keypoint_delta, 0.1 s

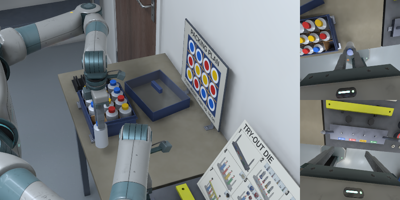R -28 1013 768, 0 100 0, 30 0 -95, 128. L -168 1066 1166, 0 100 0, 34 0 -94, 25. Base. Camera 1228, 1 64 77, 100 -1 0

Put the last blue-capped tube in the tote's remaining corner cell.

R500500500 L499438507497500504500500496 B500500500
